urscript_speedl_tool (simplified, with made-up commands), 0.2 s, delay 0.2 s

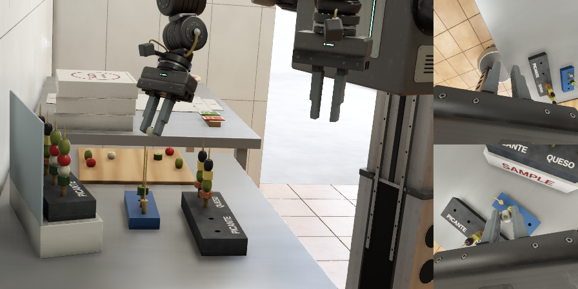R -108 302 1328, -25 87 -43, -87 0 49, 21. L 183 191 1038, 0 100 0, -91 0 42, 20. Camera 490, 2 24 97, 100 -7 0

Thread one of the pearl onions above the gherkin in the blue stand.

right: speedl(in_tool([-0.028, 0.004, 0.062, 0.00, 0.00, 0.00]), a=5)
right: rq_move(214)
left: speedl(in_tool([0.000, 0.000, 0.000, 0.00, 0.00, 0.00]), a=5)
left: rq_move(208)
